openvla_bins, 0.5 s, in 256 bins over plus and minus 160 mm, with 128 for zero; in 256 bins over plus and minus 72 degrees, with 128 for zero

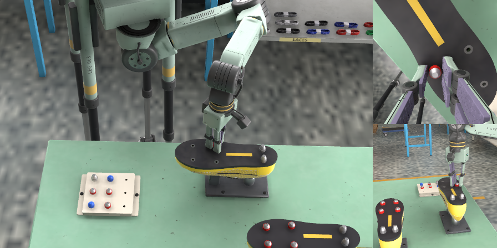R 83 46 1688, -4 66 75, -57 61 -55, 21. Base. Camera 1460, 4 -65 -76

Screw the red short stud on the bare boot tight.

127 128 128 131 78 70 17 128 128 128
